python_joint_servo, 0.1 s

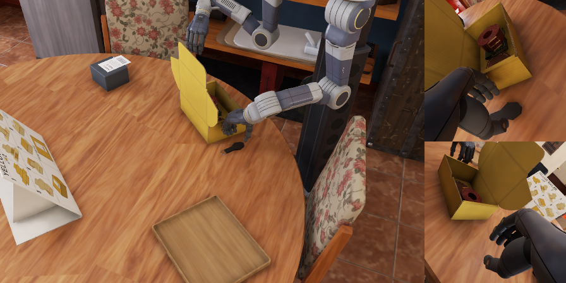R joints 43 8 9 100 54 -114 -86, 353 -301 137, 15 21 -97, 55 80 25, 26, tips 15 26 124, 21 67 125, 4 67 125, -13 68 122, -27 70 110. L joints 17 -2 -3 101 37 -92 -78, 367 158 63, 1 -1 -100, -37 93 -1, 42, tips 15 -19 124, 21 -75 125, 4 -76 125, -12 -76 122, -28 -78 109. Torso joints 659. Base. Camera 856 1138 1038, -27 -68 -68, -94 35 2
right.servo_j([0.745, 0.137, 0.151, 1.740, 0.941, -1.987, -1.507])
right.gripper.move(0.026)
right.move_thumb(0.015, 0.026, 0.124)
right.move_index(0.021, 0.067, 0.125)
right.move_middle(0.004, 0.067, 0.125)
right.move_ring(-0.013, 0.068, 0.122)
right.move_little(-0.027, 0.070, 0.110)
left.servo_j([0.291, -0.030, -0.053, 1.763, 0.651, -1.612, -1.362])
left.gripper.move(0.042)
left.move_thumb(0.015, -0.019, 0.124)
left.move_index(0.021, -0.075, 0.125)
left.move_middle(0.004, -0.076, 0.125)
left.move_ring(-0.012, -0.076, 0.122)
left.move_little(-0.028, -0.078, 0.109)
torso.move(0.659)
base.move(0.000, 0.000, 0.000)

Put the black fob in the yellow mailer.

right.gripper.move(0.027)
left.servo_j([0.290, -0.033, -0.054, 1.757, 0.650, -1.603, -1.365])
left.move_thumb(0.015, -0.019, 0.125)
left.move_ring(-0.012, -0.075, 0.122)
